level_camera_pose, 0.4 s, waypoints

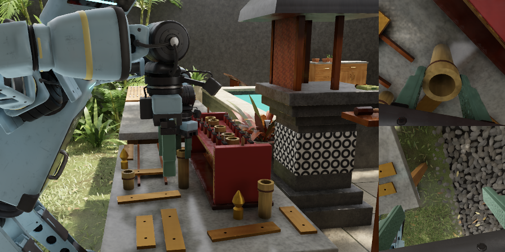R -44 203 645, 0 100 0, 14 0 -99, 110. L -26 376 1255, 0 100 -1, 62 -1 -79, 45. Base. Camera 506, 0 22 98, 100 1 0
R489551411500600500514500401110 L494594564500600499562499421045 B500500500

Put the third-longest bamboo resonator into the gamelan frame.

L494590564500600499562499421035
